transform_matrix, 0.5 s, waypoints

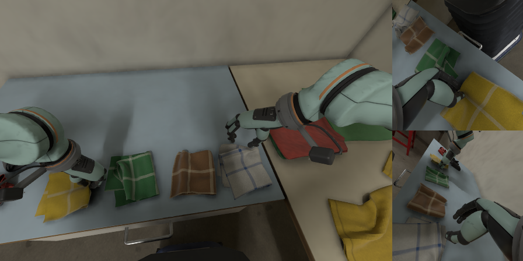R 415 -140 244, 1 1 -100, 48 88 2, 29, tips 12 19 104, 18 61 105, 3 60 106. L 373 248 150, -3 52 -85, -5 85 52, 0, tips 14 -38 102, 18 -49 105, 4 -47 104. Base. Head -5 38. Camera 227 -8 566, 57 -7 -82, -8 -100 3
right matrix: -0.878 0.479 0.011 0.415 0.479 0.878 0.013 -0.140 -0.003 0.017 -1.000 0.244; gripper: 0.029; thumb: 0.012 0.019 0.104; index: 0.018 0.061 0.105; middle: 0.003 0.060 0.106
left matrix: -0.998 -0.051 -0.031 0.373 -0.060 0.850 0.523 0.248 0.000 0.524 -0.852 0.150; gripper: 0.000; thumb: 0.014 -0.038 0.102; index: 0.018 -0.049 0.105; middle: 0.004 -0.047 0.104
base: 0.000 0.000 0.000
head: -0.087 0.664

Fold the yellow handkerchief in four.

right matrix: -0.878 0.479 0.010 0.415 0.479 0.878 0.014 -0.140 -0.003 0.017 -1.000 0.244; thumb: 0.012 0.019 0.105; index: 0.018 0.059 0.105; middle: 0.004 0.060 0.106
left matrix: -0.998 -0.054 -0.027 0.373 -0.060 0.902 0.427 0.244 0.001 0.427 -0.904 0.150; gripper: 0.010; thumb: 0.013 -0.026 0.105; index: 0.018 -0.052 0.105; middle: 0.003 -0.052 0.106
